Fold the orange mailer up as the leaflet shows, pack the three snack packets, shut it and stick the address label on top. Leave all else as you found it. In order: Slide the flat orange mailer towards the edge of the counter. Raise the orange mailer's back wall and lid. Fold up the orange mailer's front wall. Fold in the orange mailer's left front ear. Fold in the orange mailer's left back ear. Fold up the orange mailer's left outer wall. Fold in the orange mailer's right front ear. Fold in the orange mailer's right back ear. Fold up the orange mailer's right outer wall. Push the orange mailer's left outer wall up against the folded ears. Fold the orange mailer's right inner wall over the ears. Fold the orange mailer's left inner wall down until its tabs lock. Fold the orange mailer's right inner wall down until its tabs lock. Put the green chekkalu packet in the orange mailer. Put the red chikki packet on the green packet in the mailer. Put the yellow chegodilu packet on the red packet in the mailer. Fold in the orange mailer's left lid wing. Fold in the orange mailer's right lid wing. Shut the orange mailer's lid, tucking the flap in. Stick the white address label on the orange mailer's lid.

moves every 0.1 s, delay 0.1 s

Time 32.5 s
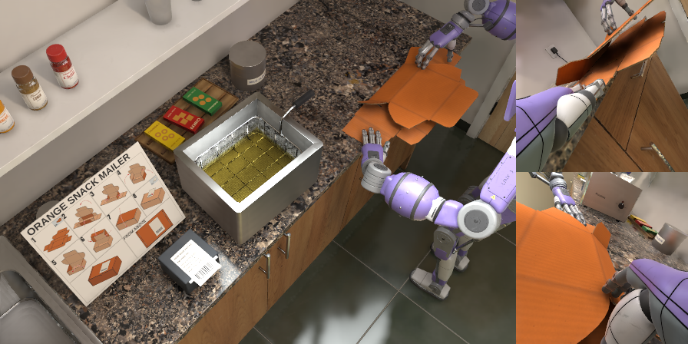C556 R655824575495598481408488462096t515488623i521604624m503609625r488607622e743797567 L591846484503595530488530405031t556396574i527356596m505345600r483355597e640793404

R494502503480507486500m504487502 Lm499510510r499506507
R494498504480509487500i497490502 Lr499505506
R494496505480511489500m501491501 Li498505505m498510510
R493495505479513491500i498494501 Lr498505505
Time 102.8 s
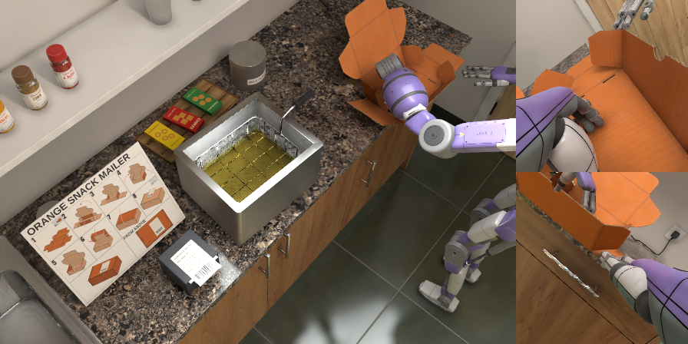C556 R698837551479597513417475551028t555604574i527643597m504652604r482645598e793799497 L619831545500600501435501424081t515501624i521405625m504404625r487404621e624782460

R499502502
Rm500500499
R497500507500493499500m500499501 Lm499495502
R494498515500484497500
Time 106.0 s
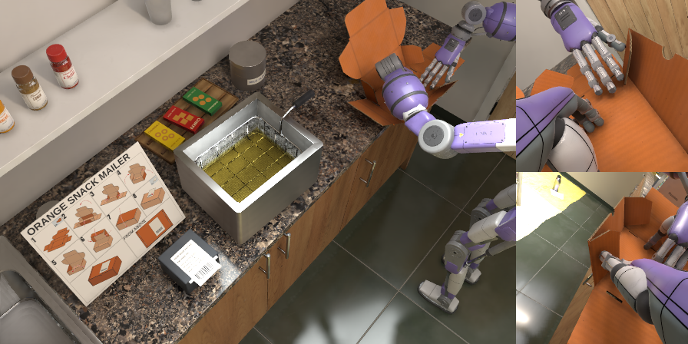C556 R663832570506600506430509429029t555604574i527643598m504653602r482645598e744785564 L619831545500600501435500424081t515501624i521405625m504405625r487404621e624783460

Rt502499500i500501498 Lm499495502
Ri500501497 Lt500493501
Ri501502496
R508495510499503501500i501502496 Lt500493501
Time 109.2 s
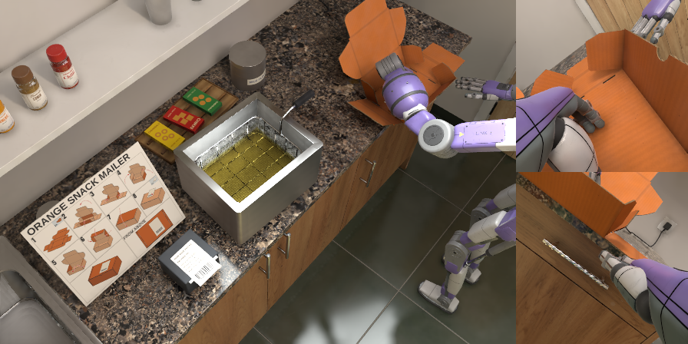C556 R693851549477596518424471558029t556604574i527644597m504653602r482645598e787802491 L619831545500600501434500424080t515502625i521408626m504406625r487404621e624783460

R478506512e479512510
R479504511500501501500e482510512 Lt500488501i500504500m500503500
R487497511500499500500e495504519 Lt500489501m500502500
R499487510499495499500e511497528 Lt500491501i500502501
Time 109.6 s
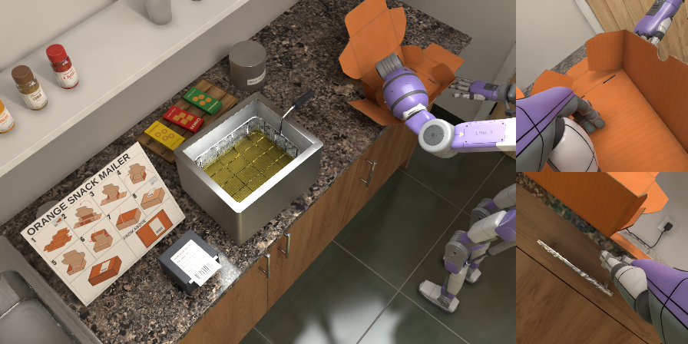C556 R684854553476595519425469559029t556604574i527644597m504653602r482645598e779807495 L619831545500600501434500424080t515502625i521408626m504406625r487404621e624783460

R507481510499492498500 Lt500493500i500501500m500501500
R508480509498491498500m500501499 Lt500494501m500501501
R506477510498489498500 Lt500495501
R504477509498488497500m499502497 Lt500495501i500499500m500500501
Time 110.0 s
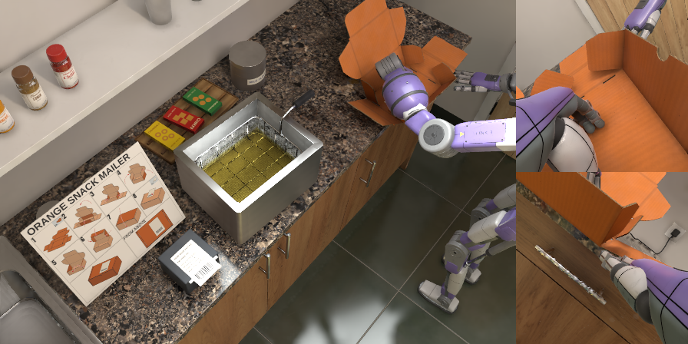C556 R685847557477596515419472551028t556604574i527643598m505652604r482645598e785804508 L619831545500600501435500424080t515502624i521408626m504406625r487404621e624782460

R502476508498487497500 Lt500496500
R500476507498486496500 Lt500497500
R497477505498485496500i500504496m501500500 Li500498500m500499501
R495479503498484496500i501504495m500500501
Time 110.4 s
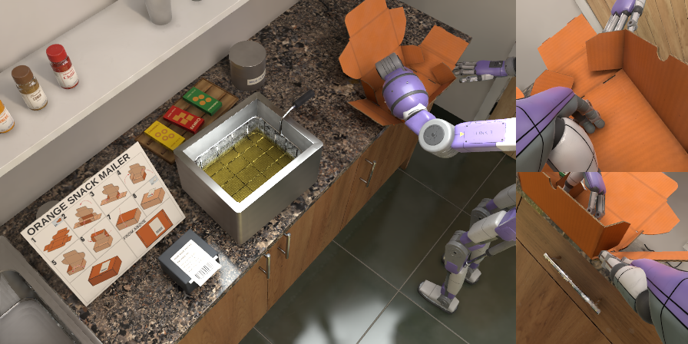C556 R687838560480598509409478535028t556604574i526640601m504654601r482645598e791795529 L619831545500600501434501424080t515502624i521408626m504407625r487404621e624783460

R493482501498484496500
R490485500499484495500i502503496
R488488499499484495500i503505495m500500499
R486491498499484495500i504504495m500501499 Lt500498501
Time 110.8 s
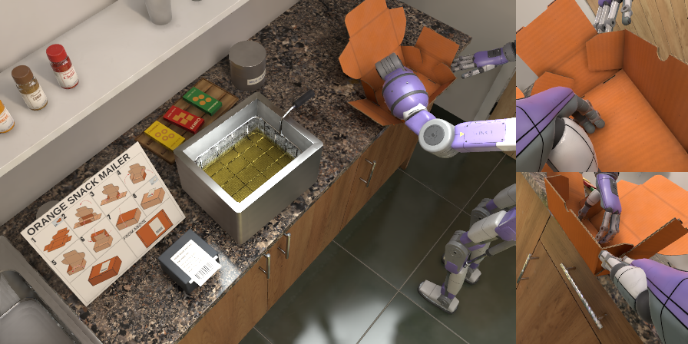C556 R685830560486599503402486513029t556604574i524642599m504654602r482645598e789786547 L619831545500600501434501424080t515502624i521408626m504407625r487404621e624783460

R489495498499489497500i505504495m501500500
R494498499499494499500i506504495m500499501 Lt500498500
Rm500499500
R498500498500499500500i507504495m500499500 Lt500497500
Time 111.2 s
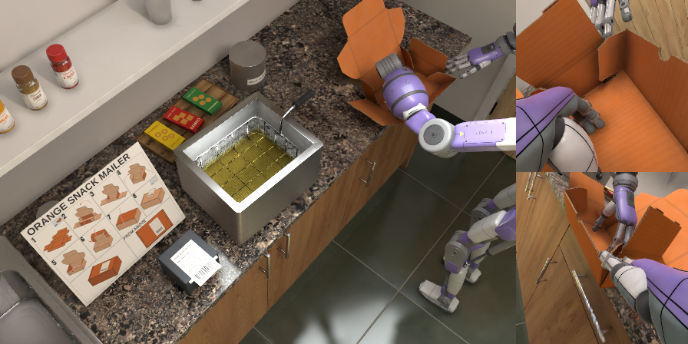C556 R682827559491600500400491498029t556604574i523643597m504654602r482645598e783783554 L619831546500600501434501425080t515503625i521409626m504407625r487404621e624783460

R501503499500504501500i507502497
R506507500501511503500i508501497
R511510501501515504500i507501497m500501500
R513512502501516504500i504501498
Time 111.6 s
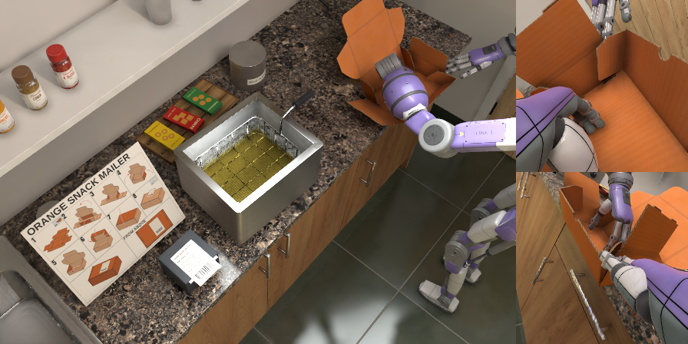C556 R683828559489599501401489506030t556604574i528646594m504653602r482645598e786784551 L619831545500600501434501425080t515503624i521408626m504407625r487404621e624783460

R513517503501515504500i502500500
R513523503501515503500 Li500498500
R517517497501511501500
R522505489500506500500i498499501
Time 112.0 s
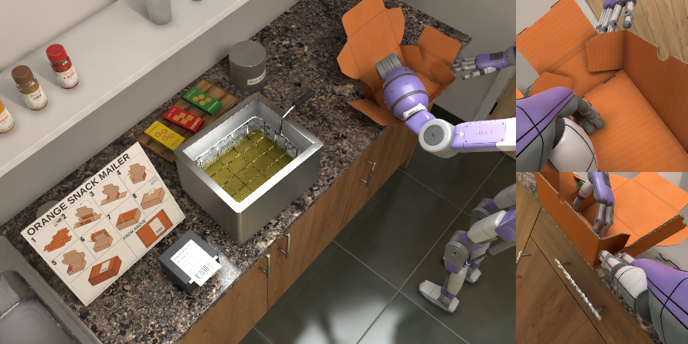C556 R689835560483598505406483529030t556604574i531646593m504654602r482645598e794789537 L619831545500600501434501424080t515503624i521408626m504407625r487404621e624783460

R525495484500503500500i496498503
R526491483i496498503
R518492487
R507497495
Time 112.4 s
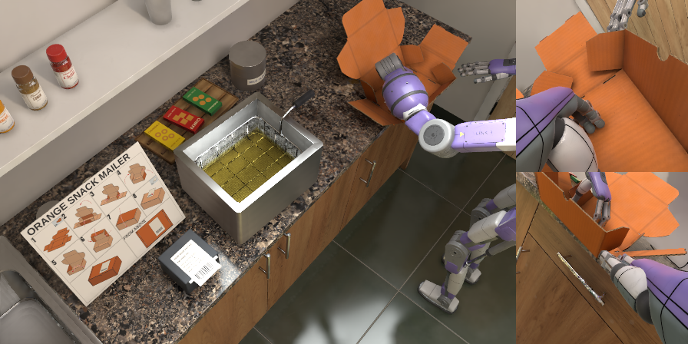C556 R699833554483598506407482533030t556604574i528644596m504654602r482645598e802784531 L619831545500600501434501424080t515502624i521408626m504407625r487404621e624783460

Ri499500500
R499501501
hold
hold
